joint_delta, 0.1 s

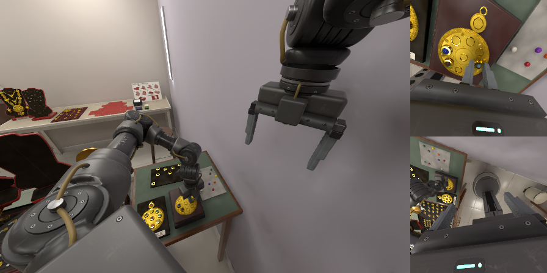R joints 158 -10 -117 90 -39 66 -154, 380 75 538, 0 0 -100, 0 -100 0, 110. L joints 85 54 -115 121 -66 -17 47, 387 349 67, 0 0 -100, 96 -28 0, 20. Torso joints 881. Base. Camera 120 56 716, 65 52 -56, 62 -78 0

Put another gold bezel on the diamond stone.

R500500500499500500500500 L498500500498502499498515 B500500500
